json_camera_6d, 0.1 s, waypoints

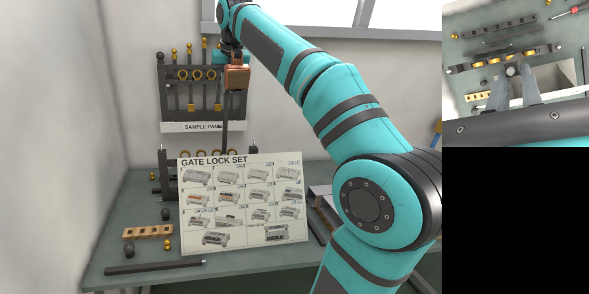R 21 -196 755, -7 72 69, 99 -3 14, 16. Base. Camera 615, 3 -90 -44
{"arm": {"position": [0.021, -0.196, 0.755], "rotation": [-0.121, -0.697, 0.707, 0.990, -0.034, 0.136], "gripper": 0.016}, "base": [0.000, 0.000, 0.000]}

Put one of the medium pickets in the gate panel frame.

{"arm": {"position": [0.021, -0.179, 0.763], "rotation": [-0.121, -0.689, 0.715, 0.990, -0.033, 0.136], "gripper": 0.006}, "base": [0.000, 0.000, 0.000]}
